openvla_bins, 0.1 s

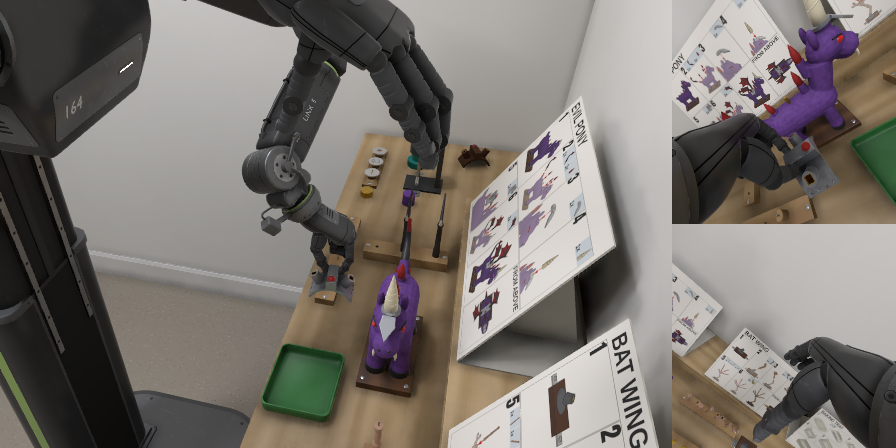R 14 -64 395, -2 79 62, 97 16 -17, 81, tips 13 -10 103, 18 89 104, 3 90 105, -11 90 102, -24 88 86. L -3 71 966, -2 79 61, -100 -5 3, 5, tips 14 -27 104, 16 -51 105, 5 -38 52, -8 -36 47, -18 -35 43. Base. Camera 796, 2 -79 -62

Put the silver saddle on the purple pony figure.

128 128 128 128 128 128 255 128 128 128 128 128 128 128 128 128 128 128 128 128 128 128 140 122 117 126 129 129 0 128 128 128 128 128 128 128 128 128 128 128 128 128 128 128 128 128 128
